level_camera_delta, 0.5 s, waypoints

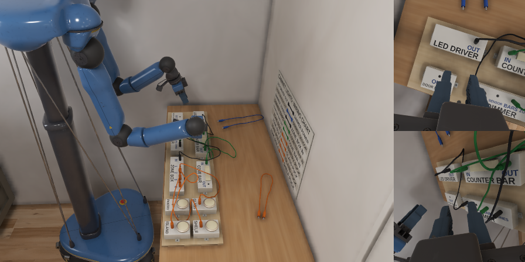R 8 876 1202, 4 61 80, -4 80 -60, 25. L -57 868 1440, 34 92 17, 18 11 -98, 25. Base. Camera 1059, 0 60 80, 100 -1 0

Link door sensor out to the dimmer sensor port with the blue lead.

R499500501 L500499501 B578491529
